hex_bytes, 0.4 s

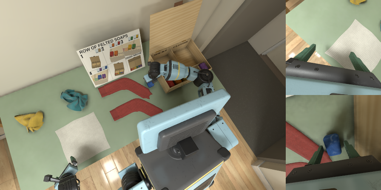R 159 1016 428, 1 100 0, 88 0 48, 66. L -336 931 -145, -44 86 26, 51 0 86, 110. Base. Camera 1868, 10 95 30, 99 -10 0

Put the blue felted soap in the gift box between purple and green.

7F97FC850800800800668800800800800800800000800800800
